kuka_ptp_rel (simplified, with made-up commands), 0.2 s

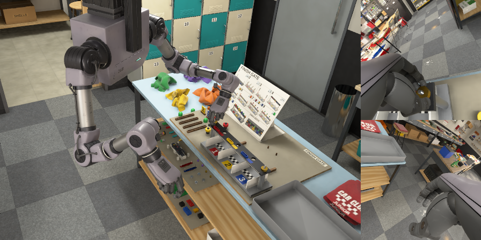R joints 9 18 125 16 -96 10, 481 -330 324, 0 0 -100, 100 0 0, 43, tips 15 18 124, 23 76 125, 5 76 125, -11 40 65, -27 38 59. L joints -5 40 107 76 -93 -82, 346 352 165, 1 0 -100, 10 99 0, 21, tips 15 -28 124, 22 -64 125, 5 -65 125, -12 -43 56, -28 -40 51. Torso joints 783. Base. Camera 907 -1071 1203, -39 73 -57, 87 50 4

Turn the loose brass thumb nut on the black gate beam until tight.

R: PTP_REL {A1 0.04, A2 -0.06, A3 -0.04, A4 -0.04, A5 0.01, A6 -0.04}
R: GRIP(42.3)
L: PTP_REL {A1 1.12, A2 -0.80, A3 -0.91, A4 -0.37, A5 -2.14, A6 -2.16}
L: GRIP(6.1)
L: SET_thumb({thumb_x -0.8, thumb_y 1.8, thumb_z 0.8})
L: SET_index({index_x 0.9, index_y -2.5, index_z 0.8})
